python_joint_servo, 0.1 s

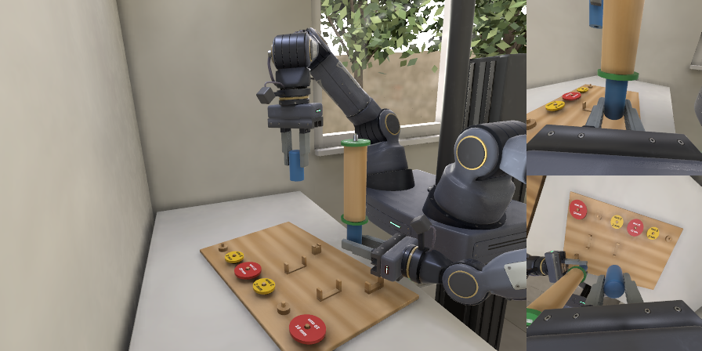R joints -19 45 36 77 -38 84 -156, 440 62 282, 0 0 -100, 60 -80 0, 30. L joints 90 76 45 128 32 31 18, 341 132 99, 48 -88 0, -88 -48 0, 31. Torso joints 516. Base. Camera 669 693 438, -23 -94 -27, -97 25 -7
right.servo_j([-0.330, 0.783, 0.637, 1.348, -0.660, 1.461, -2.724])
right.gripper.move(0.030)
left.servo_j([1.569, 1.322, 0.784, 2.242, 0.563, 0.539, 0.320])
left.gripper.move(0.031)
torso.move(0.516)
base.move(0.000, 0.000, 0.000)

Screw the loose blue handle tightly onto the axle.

right.servo_j([-0.385, 0.742, 0.685, 1.282, -0.630, 1.581, -2.795])
right.gripper.move(0.000)
left.gripper.move(0.000)
